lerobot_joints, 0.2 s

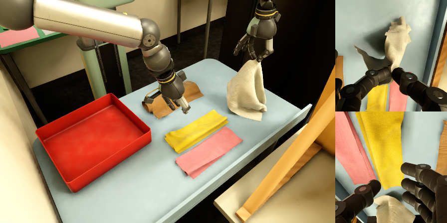R joints 90 23 -110 96 -50 0 -14, 536 7 154, 8 33 -94, -100 8 -6, 27, tips 0 -23 145, 23 22 146, 0 21 146, -23 22 147. L joints 110 44 -119 92 -74 9 -43, 586 318 260, 7 5 -100, 100 0 7, 0, tips 0 10 145, 23 -78 146, 0 -7 147, -23 -77 145. Torso joints 819. Base. Camera 984 -375 714, -58 41 -70, 60 80 -2
{"right_j1.pos": 90.5, "right_j2.pos": 22.6, "right_j3.pos": -110.4, "right_j4.pos": 95.9, "right_j5.pos": -49.7, "right_j6.pos": -0.4, "right_j7.pos": -13.5, "right_grip.pos": 21, "right_thumb_x.pos": 0.0, "right_thumb_y.pos": -23.2, "right_thumb_z.pos": 144.6, "right_index_x.pos": 23.0, "right_index_y.pos": 21.9, "right_index_z.pos": 146.4, "right_middle_x.pos": 0.0, "right_middle_y.pos": 21.5, "right_middle_z.pos": 146.3, "right_ring_x.pos": -23.0, "right_ring_y.pos": 22.1, "right_ring_z.pos": 146.8, "left_j1.pos": 110.3, "left_j2.pos": 43.9, "left_j3.pos": -118.8, "left_j4.pos": 92.4, "left_j5.pos": -74.1, "left_j6.pos": 8.5, "left_j7.pos": -42.8, "left_grip.pos": 0, "left_thumb_x.pos": 0.0, "left_thumb_y.pos": 9.9, "left_thumb_z.pos": 144.5, "left_index_x.pos": 23.0, "left_index_y.pos": -77.6, "left_index_z.pos": 145.5, "left_middle_x.pos": 0.0, "left_middle_y.pos": -7.4, "left_middle_z.pos": 147.4, "left_ring_x.pos": -23.0, "left_ring_y.pos": -77.4, "left_ring_z.pos": 145.4, "t1.pos": 819.2, "forward.pos": 0.0, "left.pos": 0.0, "turn_left.pos": 0.0}

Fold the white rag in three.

{"right_j1.pos": 90.2, "right_j2.pos": 24.2, "right_j3.pos": -109.3, "right_j4.pos": 96.7, "right_j5.pos": -48.0, "right_j6.pos": 0.2, "right_j7.pos": -13.6, "right_grip.pos": 22, "right_thumb_x.pos": 0.0, "right_thumb_y.pos": -23.3, "right_thumb_z.pos": 144.6, "right_index_x.pos": 23.0, "right_index_y.pos": 21.8, "right_index_z.pos": 146.4, "right_middle_x.pos": 0.0, "right_middle_y.pos": 21.4, "right_middle_z.pos": 146.2, "right_ring_x.pos": -23.0, "right_ring_y.pos": 21.6, "right_ring_z.pos": 146.7, "left_j1.pos": 116.2, "left_j2.pos": 42.2, "left_j3.pos": -122.2, "left_j4.pos": 93.5, "left_j5.pos": -74.3, "left_j6.pos": 12.8, "left_j7.pos": -41.3, "left_grip.pos": 0, "left_thumb_x.pos": 0.0, "left_thumb_y.pos": -0.3, "left_thumb_z.pos": 140.2, "left_index_x.pos": 23.0, "left_index_y.pos": -77.4, "left_index_z.pos": 145.6, "left_middle_x.pos": 0.0, "left_middle_y.pos": 9.0, "left_middle_z.pos": 139.2, "left_ring_x.pos": -23.0, "left_ring_y.pos": -77.3, "left_ring_z.pos": 145.4, "t1.pos": 819.5, "forward.pos": 0.0, "left.pos": 0.0, "turn_left.pos": 0.0}
